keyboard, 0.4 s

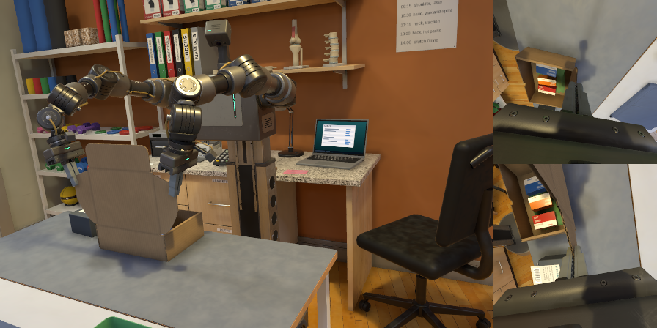R -566 321 1227, 28 95 -14, -46 1 -89, 2. L -222 321 1050, -28 95 15, -46 0 -89, 2. Base. Camera 546, -2 24 97, 100 7 0

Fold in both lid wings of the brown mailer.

R> d10 f1 w13 k1 e13 x2 L> d6 f1 w16 q13 x2
